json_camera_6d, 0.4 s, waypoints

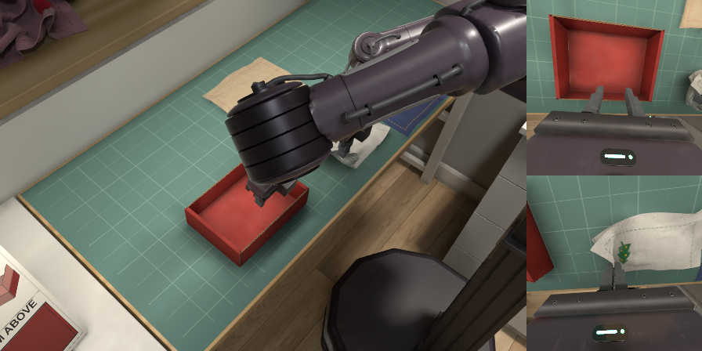R 195 -59 1222, -6 61 79, 66 -57 48, 3. L 10 38 1064, -12 44 89, 68 -62 39, 39. Base. Camera 979, 3 -61 -79
{"right": {"position": [0.195, -0.059, 1.222], "rotation": [-0.745, -0.554, 0.372, 0.665, -0.568, 0.485], "gripper": 0.003}, "left": {"position": [0.010, 0.038, 1.064], "rotation": [-0.728, -0.649, 0.221, 0.675, -0.623, 0.394], "gripper": 0.039}, "base": [0.000, 0.000, 0.000]}

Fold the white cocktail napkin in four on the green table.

{"right": {"position": [0.212, -0.081, 1.226], "rotation": [-0.744, -0.546, 0.385, 0.657, -0.497, 0.566], "gripper": 0.002}, "left": {"position": [0.010, 0.038, 1.064], "rotation": [-0.728, -0.649, 0.221, 0.675, -0.623, 0.394], "gripper": 0.039}, "base": [0.000, 0.000, 0.000]}
